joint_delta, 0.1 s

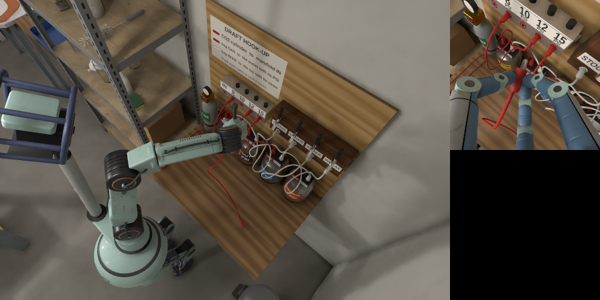R joints 30 1 84 47 67 40, 518 -104 491, 61 36 -71, 25 -93 -25, 6, tips 0 -23 145, 6 1 147, -3 2 146. Torso joints 227. Base. Camera 4 -505 1444, 36 33 -87, 68 -74 0

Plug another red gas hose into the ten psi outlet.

R427538481490447622531t500528485i462481461m536479462 B500500500
